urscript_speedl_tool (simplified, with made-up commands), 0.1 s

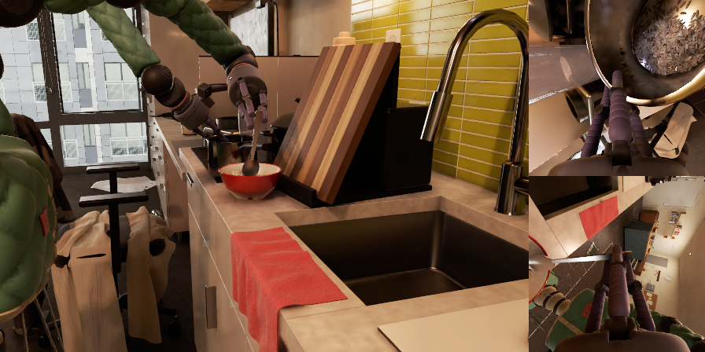R -19 100 885, 17 46 -87, 58 -76 -29, 19. L -120 200 1236, 61 68 40, -12 58 -81, 14. Camera 1205, 0 24 97, 100 0 0

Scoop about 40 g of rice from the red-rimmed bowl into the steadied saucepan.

right: speedl(in_tool([0.052, -0.084, 0.054, 0.33, 0.11, -0.05]), a=5)
right: rq_move(254)
left: speedl(in_tool([0.000, 0.000, 0.000, 0.00, 0.00, 0.00]), a=5)
left: rq_move(236)
